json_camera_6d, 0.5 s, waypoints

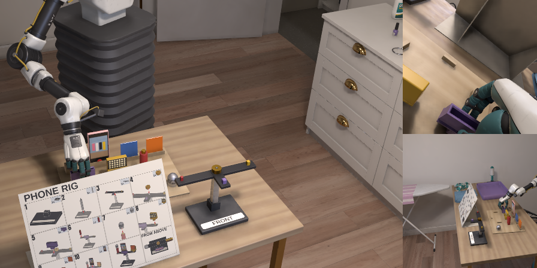R -400 128 2054, -5 81 58, 37 56 -75, 21, tips 15 28 124, 24 64 125, 6 63 126, -10 40 66, -21 39 59. Base. Camera 1373, 5 -81 -58
{"arm": {"position": [-0.400, 0.128, 2.054], "rotation": [0.928, -0.173, 0.329, 0.368, 0.555, -0.746], "gripper": 0.021, "thumb": [0.015, 0.028, 0.124], "index": [0.024, 0.064, 0.125], "middle": [0.006, 0.063, 0.126], "ring": [-0.010, 0.040, 0.066], "little": [-0.021, 0.039, 0.059]}, "base": [0.000, 0.000, 0.000]}

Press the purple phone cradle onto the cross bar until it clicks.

{"arm": {"position": [-0.400, 0.128, 2.054], "rotation": [0.928, -0.173, 0.329, 0.368, 0.555, -0.746], "gripper": 0.000, "thumb": [0.015, 0.033, 0.124], "index": [0.023, 0.059, 0.125], "middle": [0.006, 0.056, 0.124], "ring": [-0.010, 0.040, 0.066], "little": [-0.021, 0.039, 0.059]}, "base": [0.000, 0.000, 0.000]}
